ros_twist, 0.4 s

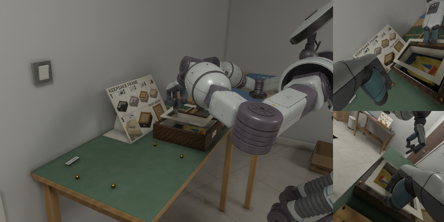R 621 89 136, 3 1 -100, -19 98 0, 17, tips 22 37 153, 29 74 155, 6 74 155. L 584 402 208, 1 0 -100, -97 26 -1, 0, tips 30 -55 100, 26 -59 153, 9 -55 93. Base. Camera -117 1373 637, 58 -74 -34, -78 -62 3

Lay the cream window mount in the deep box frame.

right_twist: {linear: {x: -0.008, y: 0.039, z: -0.025}, angular: {x: 0.00, y: 0.00, z: 0.00}}
right_gripper: {position: 0.002}
right_thumb: {thumb_x: 0.000, thumb_y: 0.000, thumb_z: 0.000}
right_index: {index_x: 0.000, index_y: 0.000, index_z: 0.000}
right_middle: {middle_x: 0.000, middle_y: 0.000, middle_z: 0.000}
left_twist: {linear: {x: 0.000, y: 0.000, z: 0.000}, angular: {x: 0.00, y: 0.00, z: 0.00}}
left_gripper: {position: 0.000}
left_thumb: {thumb_x: 0.000, thumb_y: 0.000, thumb_z: 0.000}
left_index: {index_x: 0.000, index_y: 0.000, index_z: 0.000}
left_middle: {middle_x: 0.000, middle_y: 0.000, middle_z: 0.000}
cmd_vel: {linear: {x: 0.000, y: 0.000}, angular: {z: 0.000}}
